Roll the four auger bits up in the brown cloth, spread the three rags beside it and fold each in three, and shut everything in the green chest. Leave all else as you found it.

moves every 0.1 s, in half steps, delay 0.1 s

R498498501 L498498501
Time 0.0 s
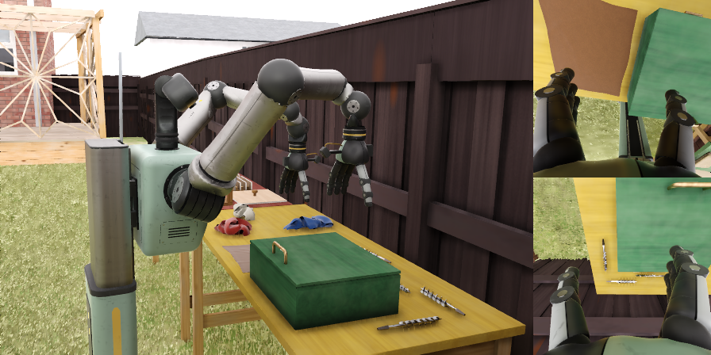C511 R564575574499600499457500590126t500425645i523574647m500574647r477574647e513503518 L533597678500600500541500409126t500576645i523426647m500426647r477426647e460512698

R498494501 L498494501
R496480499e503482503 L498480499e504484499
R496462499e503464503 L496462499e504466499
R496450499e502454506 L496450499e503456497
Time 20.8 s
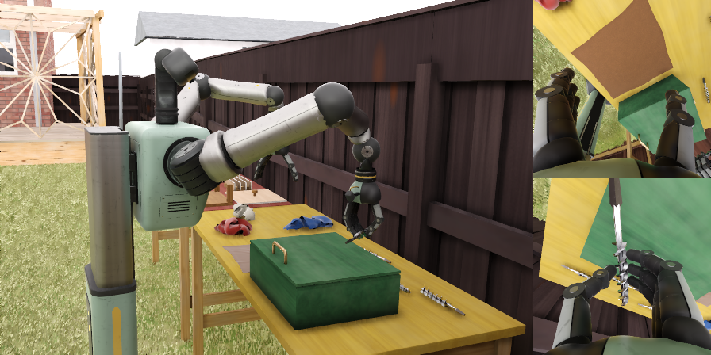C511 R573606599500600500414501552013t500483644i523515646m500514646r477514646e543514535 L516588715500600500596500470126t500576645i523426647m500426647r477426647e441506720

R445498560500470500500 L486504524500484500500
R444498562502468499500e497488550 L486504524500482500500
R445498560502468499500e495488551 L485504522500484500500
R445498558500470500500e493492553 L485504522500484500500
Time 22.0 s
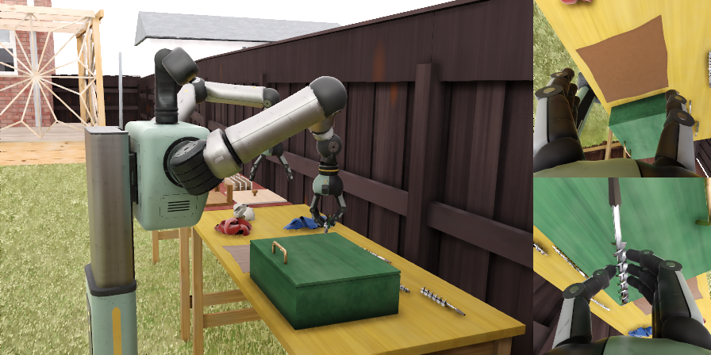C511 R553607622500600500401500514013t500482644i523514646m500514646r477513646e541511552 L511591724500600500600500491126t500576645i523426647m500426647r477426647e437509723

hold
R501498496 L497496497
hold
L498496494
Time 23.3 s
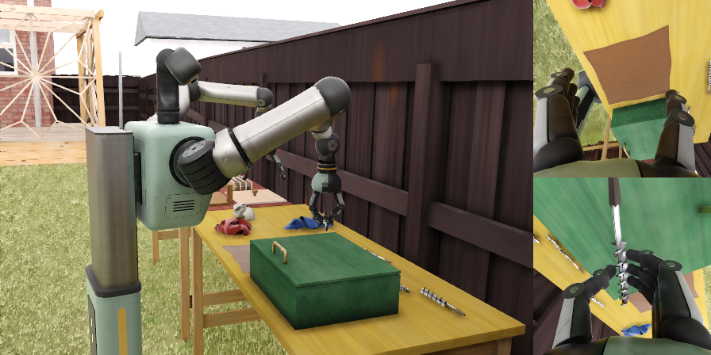C511 R552606635500600500400500504013t500482644i523514646m500514646r477513646e548511567 L500590732500600500600500501126t500576645i523426647m500426647r477426647e424509724

B513497570
B513497573
B512497569
B512497564
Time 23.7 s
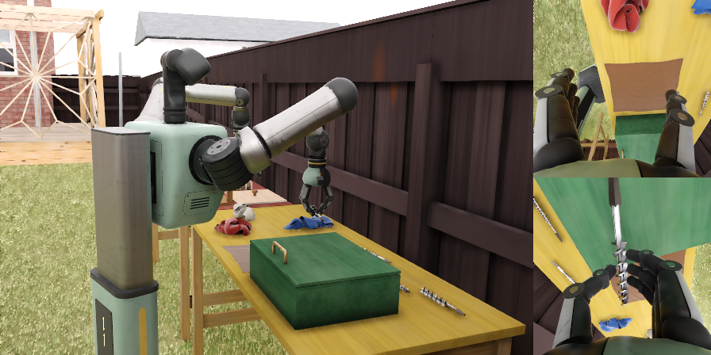C511 R545607663500600500401500483013t500482644i523514646m500514646r477513646e556511595 L474590747500600500598500522126t500576645i523426647m500426647r477426647e401509722

B511497557
B508498546
B505499531
B503500515
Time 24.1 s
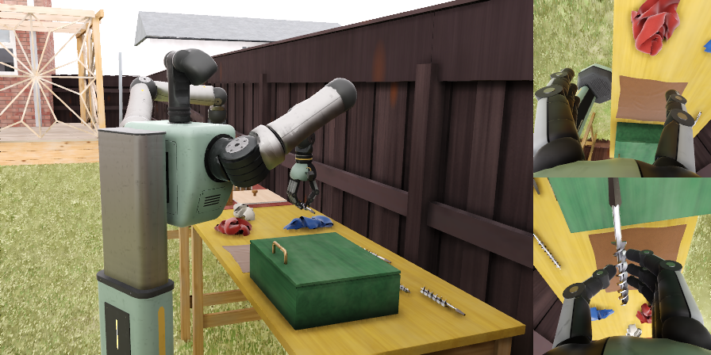C511 R537607682500600500405500468013t500482644i523514646m500514646r477513646e558510614 L453590753500600500593500537126t500576645i523426647m500426647r477426647e386509718

hold
hold
hold
hold
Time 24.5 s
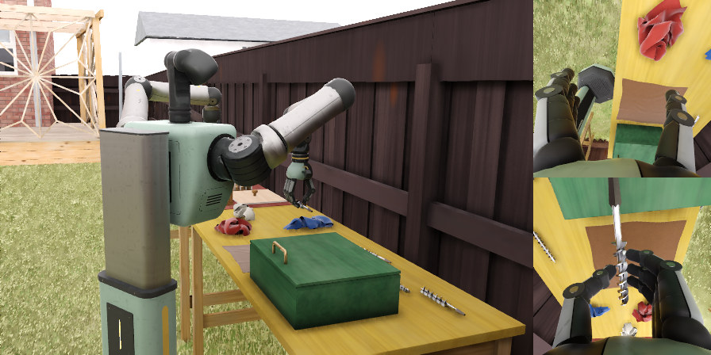C511 R536606683500600500406500466013t500482644i523514646m500514646r477513646e558511615 L451590754500600500592500538126t500576645i523426647m500426647r477426647e386509718

hold
hold
hold
hold
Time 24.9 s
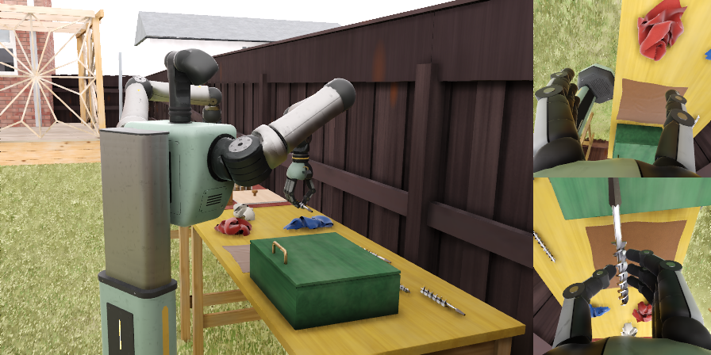C511 R536606683500600500406500466013t500482644i523514646m500514646r477513646e558511615 L451590754500600500592500538126t500576645i523426647m500426647r477426647e386509718

R473512509
R447526520
R437532527
R439530526500502500500
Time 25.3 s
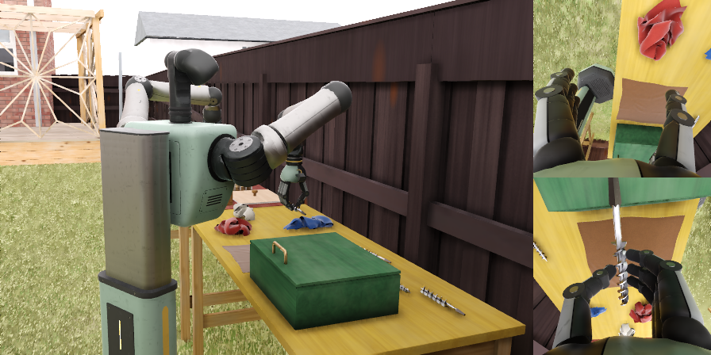C511 R527611687500600500406500466013t500482644i523514646m500514646r477513646e554513622 L451590754500600500592500538126t500576645i523426647m500426647r477426647e386509718

R438530524
R438532522
R438530524e463518547
R438530524502500499500
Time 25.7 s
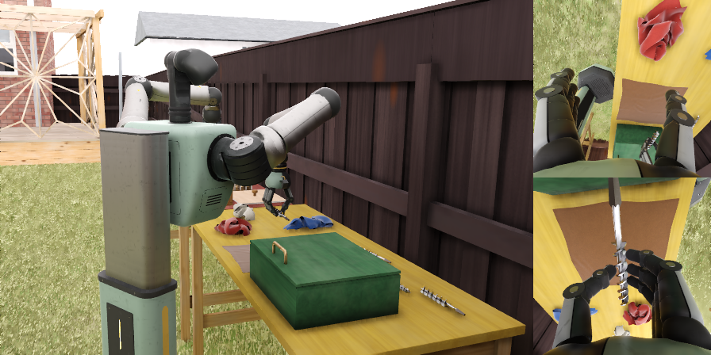C511 R513618693500600499406500467013t500482644i523514646m500514646r477513646e547518633 L451590754500600500592500538126t500576645i523426647m500426647r477426647e386509718

R438530524502502499500
R438532522
R446532522
R453534518
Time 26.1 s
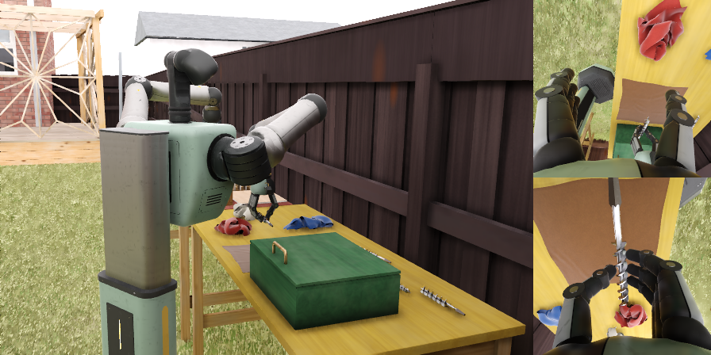C511 R500626699500600500405500468013t500482644i523514646m500514646r477513646e538523642 L451590754500600500592500538126t500576645i523426647m500426647r477426647e386509718

R464538512
R477542506
R486546504
R492548502
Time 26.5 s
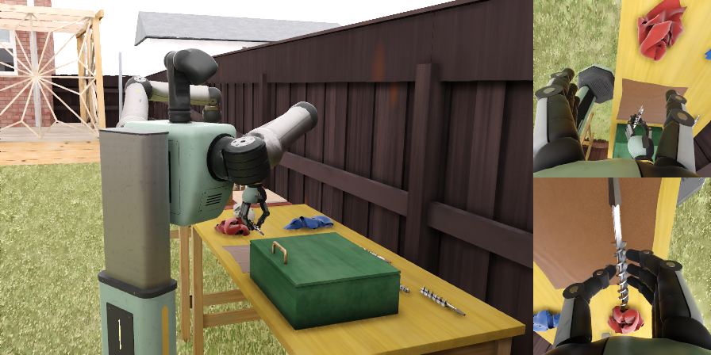C511 R494635702500600500405500468013t500482644i523514646m500514646r477513646e534530647 L451590754500600500592500538126t500576645i523426647m500426647r477426647e386509718

R494550500e486532516
R494550500e487530514
R494546500
R496544499
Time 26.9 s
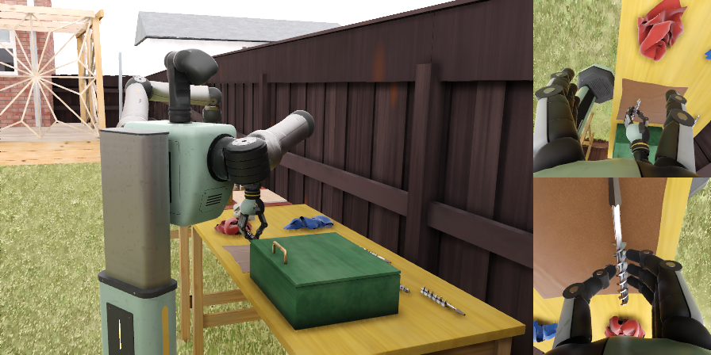C511 R493646703500600500405500468013t500482644i523514646m500514646r477513646e532537650 L451590754500600500592500538126t500576645i523426647m500426647r477426647e386509718

R498540499
R499536496
R499532498
R499526496
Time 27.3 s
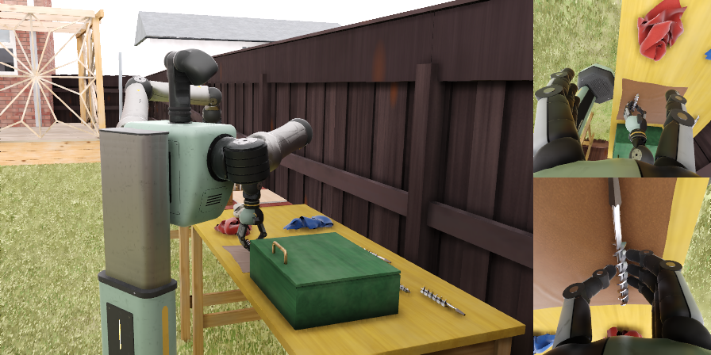C511 R492655703500600500405500468013t500482644i523514646m500514646r477513646e530543652 L451590754500600500592500538126t500576645i523426647m500426647r477426647e386509718

R501516498
R501504498
hold
hold
hold
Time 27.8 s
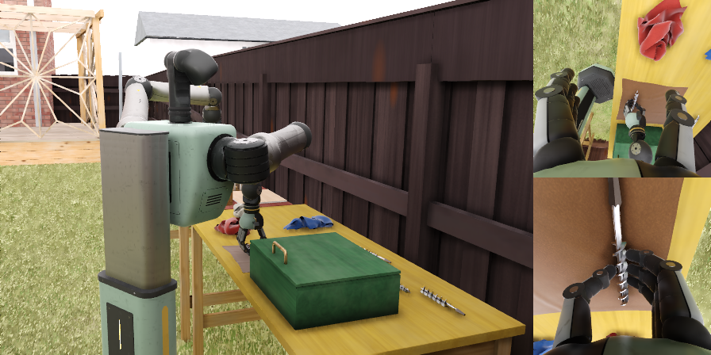C511 R492657703500600500405500468013t500482644i523514646m500514646r477513646e530545652 L451590754500600500592500538126t500576645i523426647m500426647r477426647e386509718

R499500498
R499502498
R501502496
R501502496
R499502496
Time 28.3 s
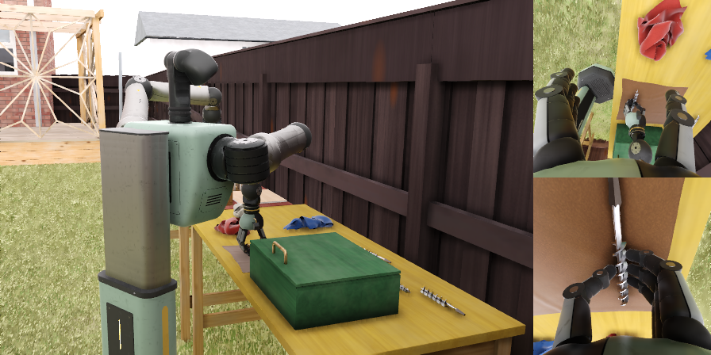C511 R492658703500600500405500468013t500482644i523514646m500514646r477513646e530545652 L451590754500600500592500538126t500576645i523426647m500426647r477426647e386509718

R499502498
R499502498
R499502498
R499502496
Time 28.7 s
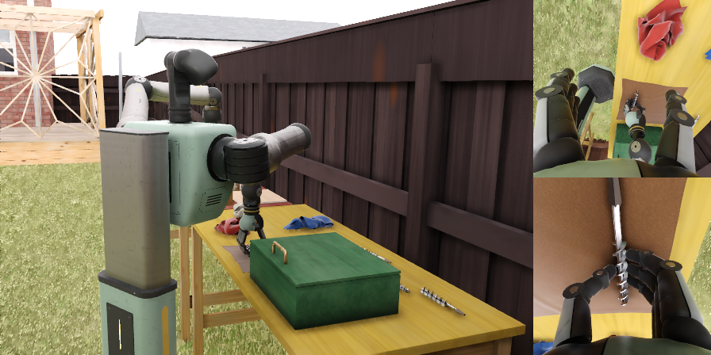C511 R492659703500600500405500468013t500482644i523514646m500514646r477513646e530546652 L451590754500600500592500538126t500576645i523426647m500426647r477426647e386509718

R501502496
R501498498
hold
R499498498
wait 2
